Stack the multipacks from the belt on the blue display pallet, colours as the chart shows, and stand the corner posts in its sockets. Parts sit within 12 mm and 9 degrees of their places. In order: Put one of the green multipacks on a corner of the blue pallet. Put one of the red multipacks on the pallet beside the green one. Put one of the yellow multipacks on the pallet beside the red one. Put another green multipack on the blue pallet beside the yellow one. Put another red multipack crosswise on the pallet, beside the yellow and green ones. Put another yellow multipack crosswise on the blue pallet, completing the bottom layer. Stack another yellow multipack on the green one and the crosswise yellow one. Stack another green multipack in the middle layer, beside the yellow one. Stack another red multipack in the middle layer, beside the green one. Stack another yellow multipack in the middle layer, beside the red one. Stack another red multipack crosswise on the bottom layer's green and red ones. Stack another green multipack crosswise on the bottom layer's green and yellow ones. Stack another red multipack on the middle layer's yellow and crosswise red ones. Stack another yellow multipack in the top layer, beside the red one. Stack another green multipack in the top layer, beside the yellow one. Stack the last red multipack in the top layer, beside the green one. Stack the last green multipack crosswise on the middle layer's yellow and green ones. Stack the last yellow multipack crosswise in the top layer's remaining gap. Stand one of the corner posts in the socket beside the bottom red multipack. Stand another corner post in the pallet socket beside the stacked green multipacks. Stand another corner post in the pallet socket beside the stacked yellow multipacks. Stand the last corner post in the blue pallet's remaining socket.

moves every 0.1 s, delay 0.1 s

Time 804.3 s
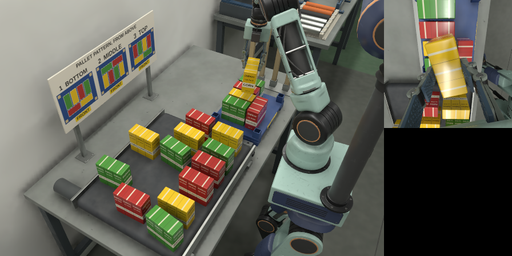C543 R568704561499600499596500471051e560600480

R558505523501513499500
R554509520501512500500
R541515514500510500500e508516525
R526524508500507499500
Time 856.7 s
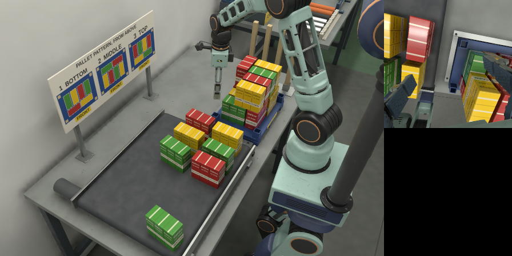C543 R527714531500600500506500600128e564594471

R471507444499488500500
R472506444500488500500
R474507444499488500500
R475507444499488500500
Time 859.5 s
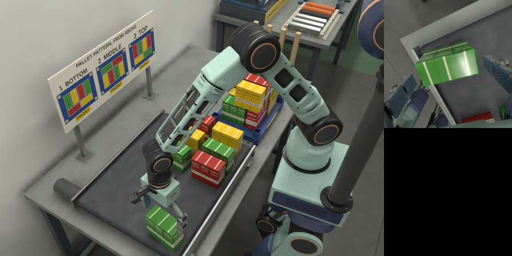C543 R483737398501600501422500562128e539604425

R501509500
R500506500500500501472
R500503500
hold
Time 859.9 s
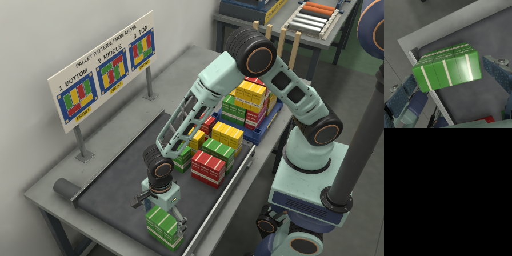C543 R483741398500600501422500562123e536606424

hold
hold
hold
R499498500
R499489501
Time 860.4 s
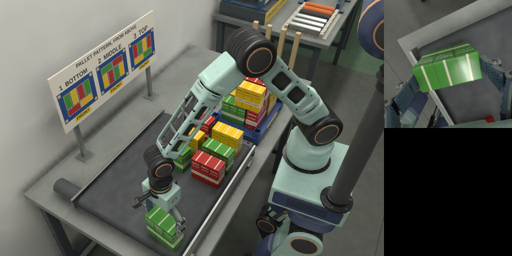C543 R483741398500600501422500562113e536606424

R499476503500502500500
R499460512499507500500
R498450524499511500500
R496454539500512500500
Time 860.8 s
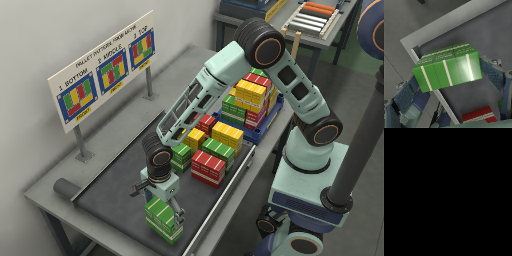C543 R483730402500600500426500568113e541602426

R496463549500513500500
R498474555500513500500
R500477559500513500500
R504482559501513500500
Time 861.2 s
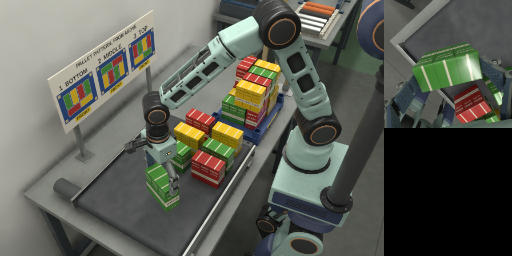C543 R481715423500600499441501580113e551594435

R505484559501513500500
R507487559500513500500
R508489559500513500500
R511490560501513500500
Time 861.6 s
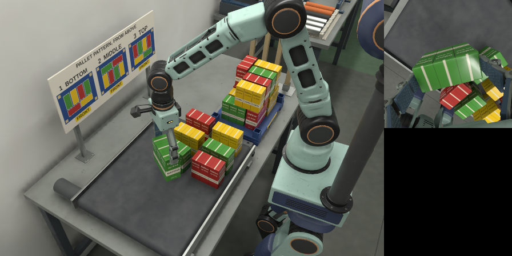C543 R483709449500600499458501591113e556592443

R513491560501513500500
R515492559501513500500
R517493557501513500500e502500510
R520494557501513500500
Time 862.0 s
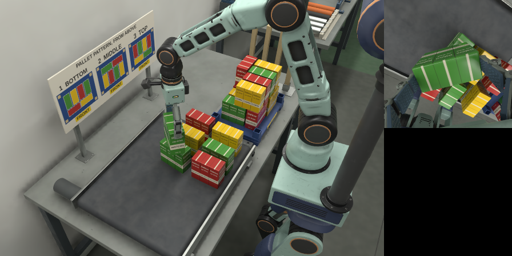C543 R489706475500600500477500597113e559591449

R521495555500512500500
R523496556500513500500
R526497556501513500500
R528497554501513500500
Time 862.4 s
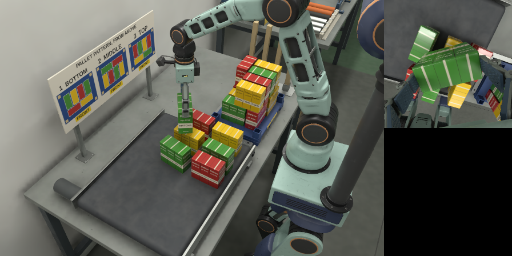C543 R498705500500600499496501600113e560591455

R529497553501513500500
R532498552501512500500
R533499549501512500500
R535500549501513500500
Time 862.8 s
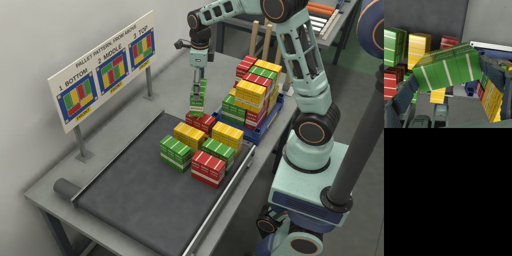C543 R511705523500600499515501599113e561593463

R537502548501513499500
R539504547500513499500
R540506545500513500500
R540510541501513500500
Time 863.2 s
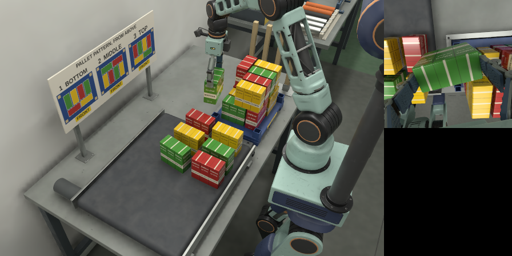C543 R527707544500600499534501594113e561597473

R539514538502512500500
R528517526501509500500
R516516514501507500500
R505509504
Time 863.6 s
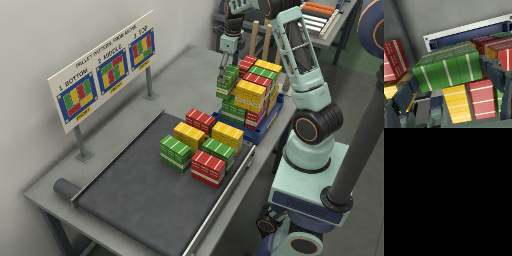C543 R541715558500600499549501587113e562602484

R501502500
hold
hold
R508503503499500499500
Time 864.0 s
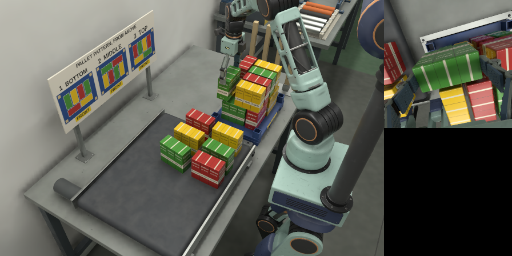C543 R542717559500600500551500586113e562603485

R516508505
R516511505
R509510503500500499500
R503507500
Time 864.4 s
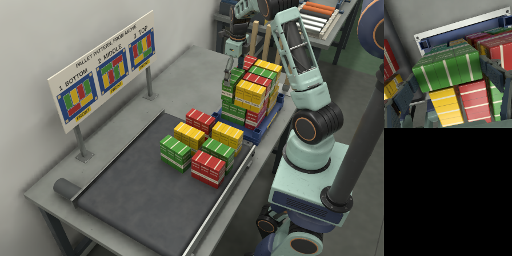C543 R547721561500600499551501586113e562604488

R501505500500500499510
R501502500500500500504
R500499500
R500490501
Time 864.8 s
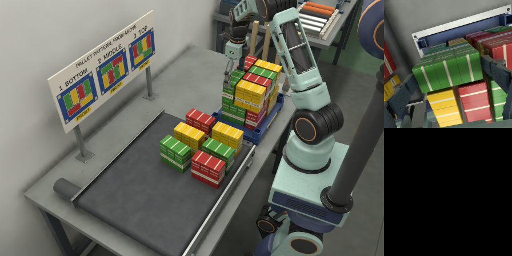C543 R547723561502600499551500586120e562606489

R500480500
R500470498
R497465496500500500460e503488484
R488473486500501500460
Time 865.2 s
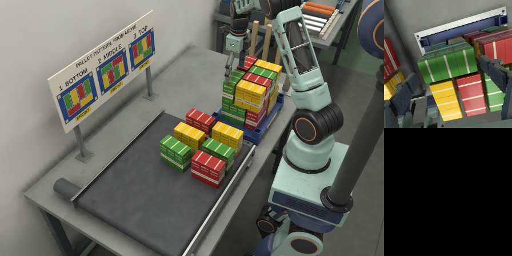C543 R547713561502600499551500586116e563603487

R477488474500501500460
R468499464500501500465
R463504458
R462508456499501501500
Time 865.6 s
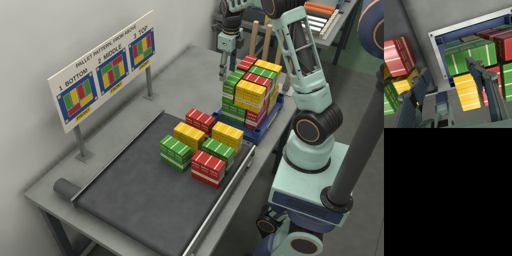C543 R537708548501600500552499585067e563597477

R464512458
R465516459500501500500
R464520458500501500500
R468527463500502501500
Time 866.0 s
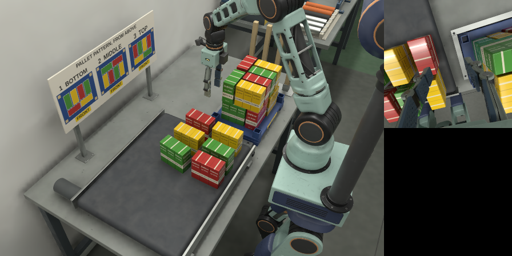C543 R521714530501600500553499585066e559595468

R474533470
R484532481
R493525492
R498513499
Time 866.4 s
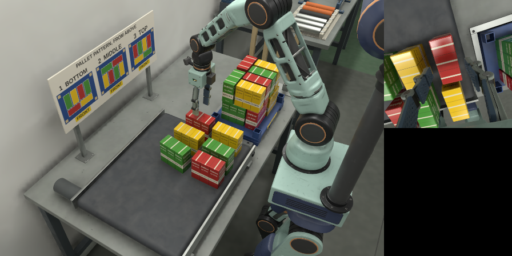C543 R512727519501600500554499584066e552598466

R500504500
hold
hold
R500508500
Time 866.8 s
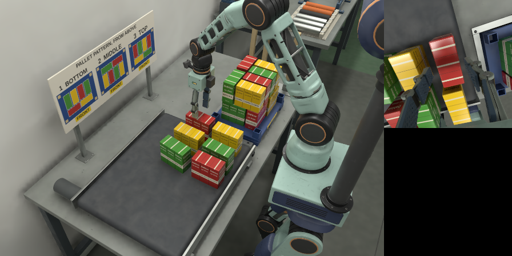C543 R511729518500600500554500584066e550599467

R500517499
R501523499
R501524500
R500517500
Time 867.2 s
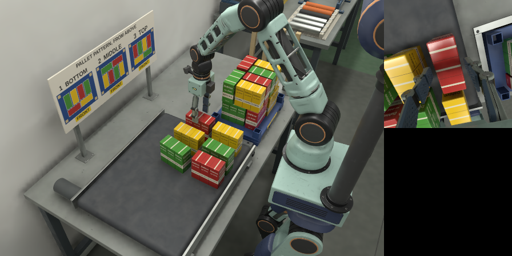C543 R512737518500600500554500584066e548602469

R500509500500501500472
hold
R500500500500500500500
hold
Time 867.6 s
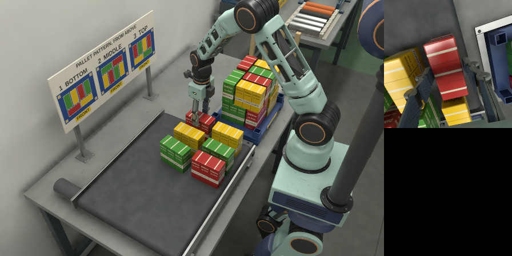C543 R512740518500600500555500583053e546604471

hold
hold
R500498500
R500488500
R500474500
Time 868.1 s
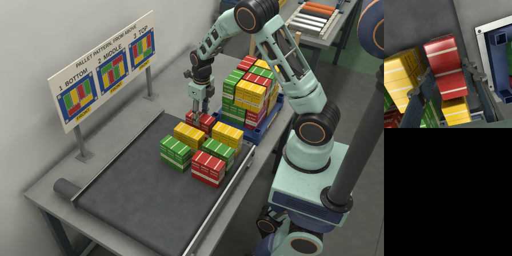C543 R512740518500600500555500584051e546604471

R499454501
R500440500
R500434501500499500500
R500435502500498500500
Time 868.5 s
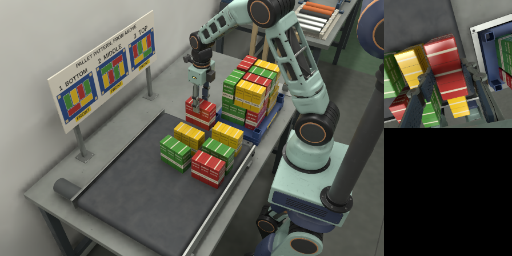C543 R512719518501600500555500584051e553597465

R500436506500498500500
R501440509500497501500
R501453510
R501472508500498500500
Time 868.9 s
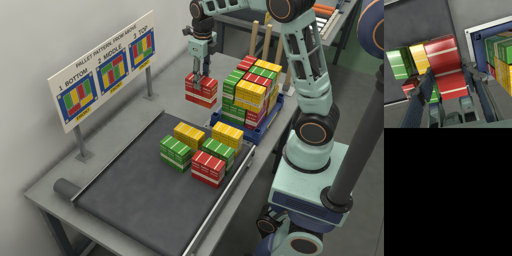C543 R512693521500600500551500586051e563591459

R500487505
hold
hold
hold
